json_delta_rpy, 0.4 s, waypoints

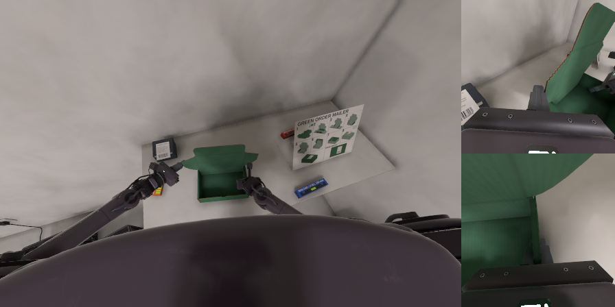R 422 -116 822, 45 0 -89, 0 -100 0, 9. L 490 193 961, 68 -65 -33, -69 -72 -1, 0. Base. Head -5 59. Camera 121 -4 1635, 51 -5 -86, -9 -100 0

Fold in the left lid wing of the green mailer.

{"right": {"position": {"x": -0.6, "y": -0.1, "z": -3.6}, "rotation": {"roll": 0.0, "pitch": -0.9, "yaw": 0.0}, "grip": 0.00}, "left": {"position": {"x": -46.5, "y": -36.1, "z": -10.9}, "rotation": {"roll": -0.4, "pitch": 0.1, "yaw": 15.9}}, "base": {"forward": 0.0, "left": -0.2, "turn_left": 0.0}, "head": {"pan": -0.1, "tilt": 0.0}}
